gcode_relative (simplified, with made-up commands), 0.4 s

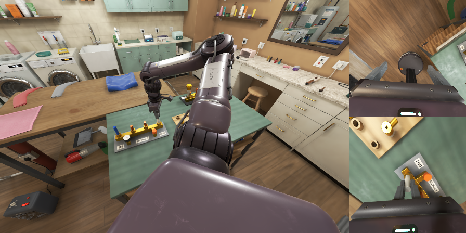R 358 -539 118, 0 0 -100, -20 98 0, 15. L 469 101 334, 0 0 -100, 0 -100 0, 110. Base. Head -70 44. Camera 81 -79 616, 24 -68 -69, -94 -34 0

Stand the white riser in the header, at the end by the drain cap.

T1 G91 G1 X-0.4 Y0.4 Z-19.7 A0.0 B0.0 C0.0 S0.0
